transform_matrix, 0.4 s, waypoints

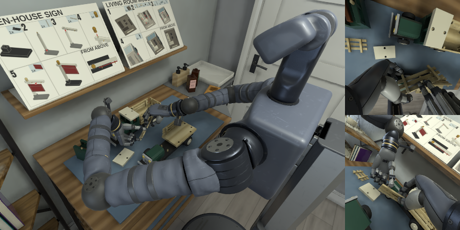R 512 61 179, 36 22 -91, 80 42 42, 0, tips 14 39 124, 22 54 125, 5 54 125, -11 43 56, -22 42 51. L 508 117 156, -50 -78 -38, -37 -20 91, 47, tips 15 -4 124, 15 -89 125, 6 -44 74, -10 -40 65, -21 -40 59. Base. Camera -21 541 820, 49 -60 -63, -75 -66 5
right matrix: -0.477 0.801 0.361 0.512 0.879 0.425 0.218 0.061 0.021 0.422 -0.906 0.179; gripper: 0.000; thumb: 0.014 0.039 0.124; index: 0.022 0.054 0.125; middle: 0.005 0.054 0.125; ring: -0.011 0.043 0.056; little: -0.022 0.042 0.051
left matrix: 0.784 -0.371 -0.497 0.508 -0.590 -0.202 -0.781 0.117 0.190 0.906 -0.378 0.156; gripper: 0.047; thumb: 0.015 -0.004 0.124; index: 0.015 -0.089 0.125; middle: 0.006 -0.044 0.074; ring: -0.010 -0.040 0.065; little: -0.021 -0.040 0.059
base: 0.000 0.000 0.000

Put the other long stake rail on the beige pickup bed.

right matrix: -0.469 0.808 0.357 0.509 0.883 0.422 0.206 0.058 0.016 0.412 -0.911 0.182; thumb: 0.018 0.063 0.113; index: 0.020 0.040 0.119; middle: 0.005 0.044 0.120
left matrix: 0.770 -0.395 -0.501 0.520 -0.609 -0.222 -0.761 0.151 0.189 0.892 -0.411 0.170; ring: -0.010 -0.040 0.066; little: -0.021 -0.039 0.060
